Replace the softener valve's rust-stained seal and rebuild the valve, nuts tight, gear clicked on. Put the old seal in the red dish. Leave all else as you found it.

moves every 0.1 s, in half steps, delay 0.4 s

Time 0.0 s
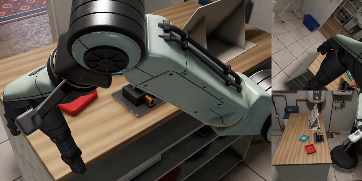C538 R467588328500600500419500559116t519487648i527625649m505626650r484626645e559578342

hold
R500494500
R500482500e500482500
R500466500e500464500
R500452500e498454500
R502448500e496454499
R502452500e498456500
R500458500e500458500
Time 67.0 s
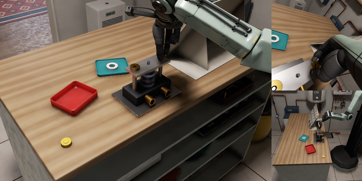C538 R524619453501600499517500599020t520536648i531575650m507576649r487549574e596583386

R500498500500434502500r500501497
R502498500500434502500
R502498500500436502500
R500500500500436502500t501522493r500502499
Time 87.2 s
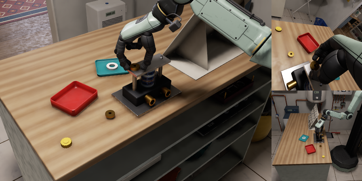C538 R503620435500600499404501527031t519531648i531581650m508581650r486548577e602584388

R498500500500566500500
R500500498500566498500
R500500500500568498500
R498500500500572498500
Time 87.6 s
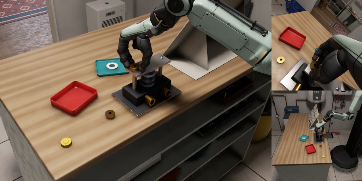C538 R503620435500600499424501565031t519531648i531581650m508581650r486548579e603585383

R498500500500576498500i500499500
R498500500500580498500t500503500i500495500m500496500
R500500500501582496500t500507500i500495500
R500498500501574496500t500509500i500494500m500496500
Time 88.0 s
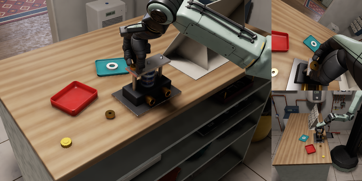C538 R503620435499600499471501596031t519531648i531581650m508581650r486548579e597584381

R500498500500554498500t501498500i500494500m500496500
R500498500498532498500i500498500m500496500
Rt503507499i500497499m500499500
R500500500t502520496i499492497m500494497r500501498
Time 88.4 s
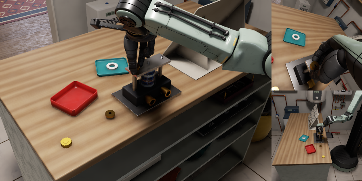C538 R503620435499600500531501595025t518533649i531577650m508577650r486548579e582578383

Rt503530491i498487495m500489494r500500496
Rt503529490i498487495m499488494
R502500500500494500500t502527491m499488495r500500497
R502498502500482500500t501519495i498490497m500492497r500500497
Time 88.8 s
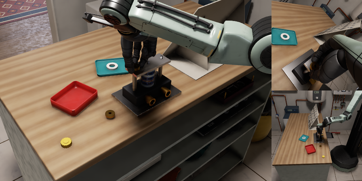C538 R503620435499600499549501587023t519533649i531574650m508575650r486548579e574573385

R502498500500462500500i498491497m500492497r500500497
R502500500500438500500t502521494i498490497r500501497
R502500500500422500500t502522493m500491496r500501497
R502500500502418500500t502524492i498489496m500490496r500501497
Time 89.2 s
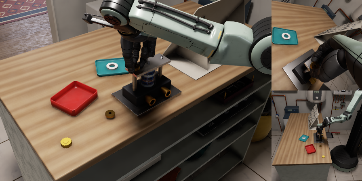C538 R503620435500600499546501589019t519536649i531573650m507575649r486548575e575574385

R502500500502420502500r500501497
R502500500500424502500
R502500502500430502500
R500500502500432502500t502522493r500502499
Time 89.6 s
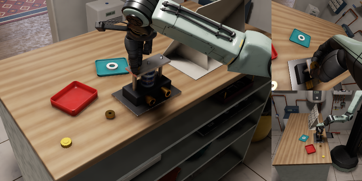C538 R503620435501600499500501600020t519536649i531574650m508575649r486549571e586580382

R500500500500432500500
R502500500500434502500
R502500502500434502500
R502500500500436502500
